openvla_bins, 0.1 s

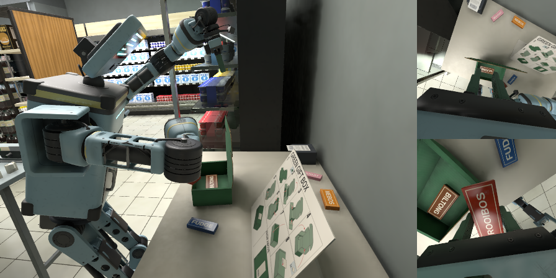R -100 149 941, 8 94 34, -56 33 -76, 56. L 60 -297 969, 33 88 34, 2 35 -94, 25. Base. Camera 604, -7 -93 -35

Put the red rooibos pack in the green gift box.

138 122 142 127 113 122 107 128 128 128 128 128 128 59 128 128 128
